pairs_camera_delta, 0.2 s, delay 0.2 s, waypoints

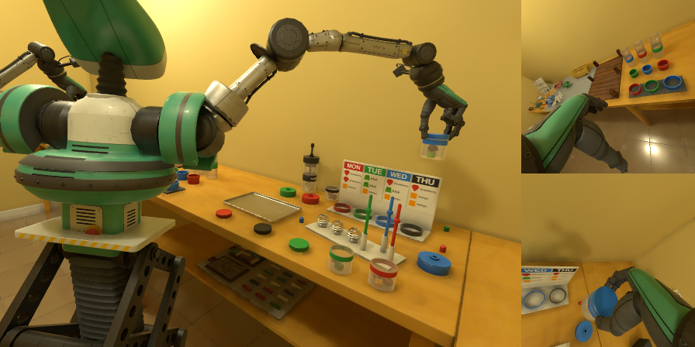R 483 -107 737, -4 97 26, 99 2 11, 52, tips 15 14 124, 24 80 125, 6 80 124, -10 43 56, -22 42 51. L -692 -233 1020, -5 96 26, -14 25 -96, 96, tips 15 12 123, 21 -106 124, 4 -106 125, -13 -107 122, -28 -104 102. Base. Camera 408, 5 -97 -25

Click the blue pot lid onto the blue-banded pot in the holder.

R: position x=-2 y=-2 z=+6 rotation rx=-0.4 ry=-0.7 rz=-0.3 grip=-15 thumb thumb_x=+3 thumb_y=+35 thumb_z=-9 index index_x=-2 index_y=-18 index_z=-3 middle middle_x=+0 middle_y=-17 middle_z=-4 ring ring_x=+0 ring_y=+0 ring_z=+0 little little_x=+0 little_y=+0 little_z=+0 | L: position x=-2 y=+1 z=+7 rotation rx=-0.4 ry=+0.0 rz=-0.1 | base forward=+55 left=+22 turn_left=+0.0
